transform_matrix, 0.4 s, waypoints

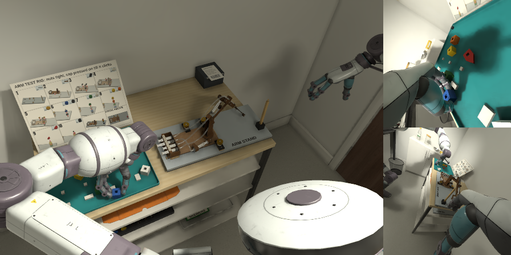R 805 -449 222, 0 1 -100, 9 100 1, 119, tips 21 -14 152, 30 130 154, 6 130 155. L 534 435 32, -45 -2 -89, 4 -100 0, 28, tips 21 -34 153, 33 -83 154, 9 -82 155. Base. Camera -36 240 1015, 66 -9 -75, -10 -99 4
right matrix: -0.996 0.089 0.002 0.805 0.089 0.996 0.007 -0.449 -0.001 0.007 -1.000 0.222; gripper: 0.119; thumb: 0.021 -0.014 0.152; index: 0.030 0.130 0.154; middle: 0.006 0.130 0.155
left matrix: 0.890 0.041 -0.455 0.534 0.038 -0.999 -0.017 0.435 -0.455 -0.002 -0.891 0.032; gripper: 0.028; thumb: 0.021 -0.034 0.153; index: 0.033 -0.083 0.154; middle: 0.009 -0.082 0.155
base: 0.000 0.000 0.000

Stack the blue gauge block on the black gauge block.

left gripper: 0.013; thumb: 0.022 -0.040 0.152; index: 0.033 -0.081 0.154; middle: 0.009 -0.077 0.154
